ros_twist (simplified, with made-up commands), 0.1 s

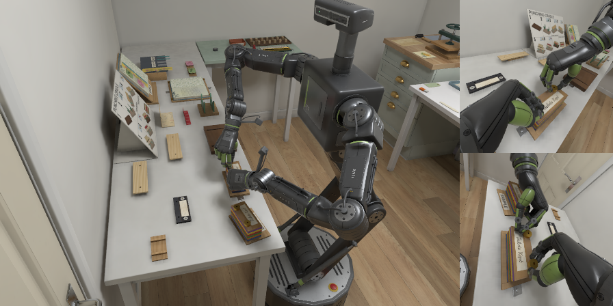R 401 -48 80, 0 0 -100, 58 81 0, 16, tips 15 28 124, 24 59 125, 6 59 125, -10 40 65, -22 39 59. L 379 44 78, -29 -64 -71, -91 42 0, 0, tips 16 -39 124, 23 -50 125, 5 -43 120, -10 -41 60, -21 -40 55. Base. Camera 636 999 927, -18 -78 -60, -98 21 1

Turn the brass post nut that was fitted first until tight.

right_twist: {linear: {x: 0.000, y: 0.000, z: 0.000}, angular: {x: 0.03, y: -0.05, z: -0.49}}
right_gripper: {position: 0.000}
right_thumb: {thumb_x: 0.000, thumb_y: 0.016, thumb_z: -0.002}
right_index: {index_x: -0.001, index_y: -0.013, index_z: -0.004}
right_middle: {middle_x: -0.001, middle_y: -0.013, middle_z: -0.001}
right_ring: {ring_x: 0.000, ring_y: 0.000, ring_z: 0.000}
right_little: {little_x: 0.005, little_y: 0.005, little_z: -0.014}
left_twist: {linear: {x: 0.000, y: 0.000, z: 0.000}, angular: {x: 0.00, y: 0.00, z: 0.00}}
left_gripper: {position: 0.000}
left_thumb: {thumb_x: 0.000, thumb_y: 0.000, thumb_z: 0.000}
left_index: {index_x: 0.000, index_y: 0.000, index_z: 0.000}
left_middle: {middle_x: 0.000, middle_y: 0.000, middle_z: 0.000}
left_ring: {ring_x: 0.000, ring_y: 0.000, ring_z: 0.000}
left_little: {little_x: 0.000, little_y: 0.000, little_z: 0.000}
cmd_vel: {linear: {x: 0.000, y: 0.000}, angular: {z: 0.00}}
